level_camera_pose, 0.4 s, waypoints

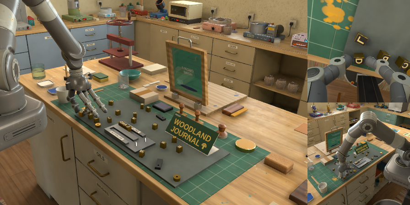R -332 649 1303, 4 100 -3, 85 -5 -52, 26, tips 0 -26 176, 30 124 158, 0 23 179, -30 125 157. Base. Camera 693, 1 42 91, 100 -2 0
R417662576504600497585495448026t500500500i500500500m500500500r500500500 B500500500

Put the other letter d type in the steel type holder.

R417663576504600498585495448024t500502500i500501499m500497499r500500501
